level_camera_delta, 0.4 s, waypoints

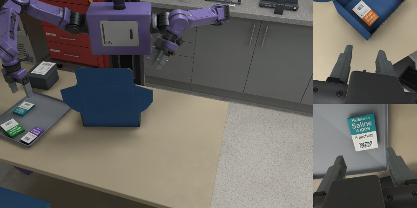R -601 771 996, 0 100 0, -92 0 38, 74. L -3 661 1052, -46 83 -31, -56 0 83, 44. Base. Camera 1716, 0 64 76, 100 0 0

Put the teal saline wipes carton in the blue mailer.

R496518492 L500500500 B500500500
